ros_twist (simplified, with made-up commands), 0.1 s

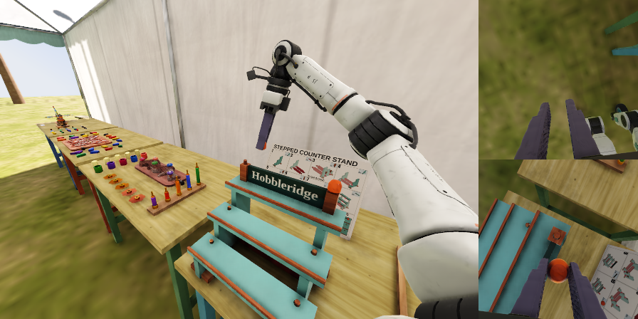R 515 -472 387, 19 11 -98, 49 -87 0, 30. L 551 299 352, 0 1 -100, -4 -100 -1, 23. Base. Head -40 23. Camera 141 -60 564, 70 -59 -39, -65 -76 0

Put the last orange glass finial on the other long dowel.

right_twist: {linear: {x: 0.026, y: 0.031, z: -0.041}, angular: {x: 0.00, y: 0.00, z: 0.04}}
right_gripper: {position: 0.024}
left_twist: {linear: {x: 0.000, y: 0.000, z: 0.000}, angular: {x: 0.00, y: 0.00, z: 0.00}}
left_gripper: {position: 0.023}
cmd_vel: {linear: {x: 0.000, y: 0.000}, angular: {z: 0.00}}
head: {pan: 0.00, tilt: 0.00}
